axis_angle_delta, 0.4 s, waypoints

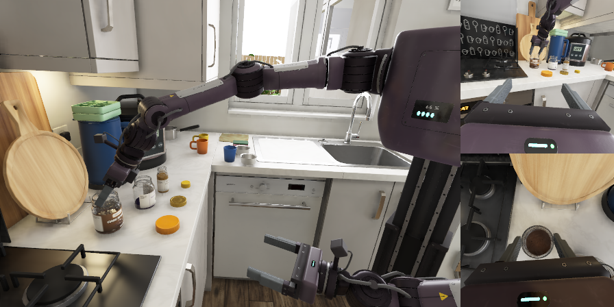R 636 -639 112, 44 -32 -84, -59 -81 0, 67. L 446 -209 85, 37 -93 0, -93 -37 0, 104. Camera 801 42 477, -65 -68 -34, -73 68 4

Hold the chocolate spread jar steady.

right position: 0.0 0.1 0.2; rotation: 0.99 0.07 0.11 0.1; gripper: 5.7
left position: 0.0 0.0 0.0
